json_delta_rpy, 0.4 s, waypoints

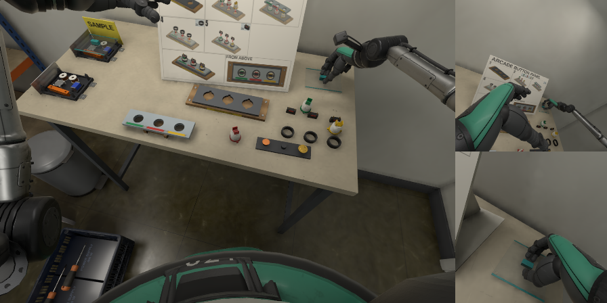R 644 -421 20, 9 23 -97, 95 -31 2, 21, tips 15 29 125, 24 65 126, 7 65 125, -10 41 66, -22 39 59. L 517 42 337, -20 -91 -36, -98 19 7, 96, tips 15 12 123, 21 -106 124, 4 -106 125, -13 -107 122, -28 -104 102. Base. Camera 106 -10 523, 50 -8 -86, -14 -99 1

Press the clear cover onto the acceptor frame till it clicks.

{"right": {"position": {"x": 0.0, "y": 0.3, "z": -0.1}, "grip": 0.00, "thumb": {"thumb_x": 0.0, "thumb_y": 10.8, "thumb_z": 0.1}, "index": {"index_x": 0.0, "index_y": -10.5, "index_z": 0.1}, "middle": {"middle_x": 0.1, "middle_y": -8.4, "middle_z": 0.1}, "ring": {"ring_x": 0.0, "ring_y": 0.1, "ring_z": -0.4}, "little": {"little_x": 0.9, "little_y": 0.6, "little_z": 0.2}}, "left": {"position": {"x": -0.1, "y": 0.0, "z": 0.0}}, "base": {"forward": -0.1, "left": -0.1, "turn_left": 0.0}}
